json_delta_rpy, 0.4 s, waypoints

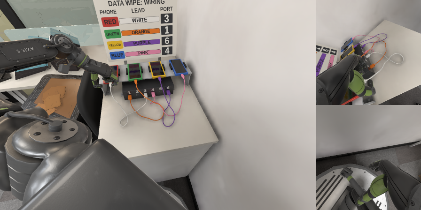R 43 -219 412, 13 57 -81, 9 -82 -57, 96, tips 15 -12 123, 21 106 124, 4 106 125, -13 107 122, -28 104 102. L 305 509 1024, 0 2 -100, -74 68 1, 23, tips 17 -21 106, 17 -73 107, 6 -43 74, -10 -40 66, -22 -39 60. Base. Head 37 50. Camera 81 49 1434, 52 38 -77, 60 -80 0

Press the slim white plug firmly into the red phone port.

{"right": {"position": {"x": -0.9, "y": -0.3, "z": -0.3}, "rotation": {"roll": 0.0, "pitch": 0.0, "yaw": -0.1}, "thumb": {"thumb_x": 0.0, "thumb_y": 0.1, "thumb_z": 0.0}, "index": {"index_x": 0.0, "index_y": -0.1, "index_z": 0.0}, "ring": {"ring_x": 0.0, "ring_y": -0.1, "ring_z": 0.0}}, "left": {"position": {"x": -98.5, "y": -85.1, "z": 31.2}, "rotation": {"roll": 4.8, "pitch": -2.8, "yaw": 0.0}, "thumb": {"thumb_x": 0.5, "thumb_y": 0.9, "thumb_z": 0.1}, "index": {"index_x": 0.0, "index_y": 0.1, "index_z": 0.1}, "middle": {"middle_x": 0.2, "middle_y": 0.1, "middle_z": -0.5}, "ring": {"ring_x": 0.0, "ring_y": 0.0, "ring_z": 0.2}, "little": {"little_x": 0.2, "little_y": 0.0, "little_z": 0.0}}}
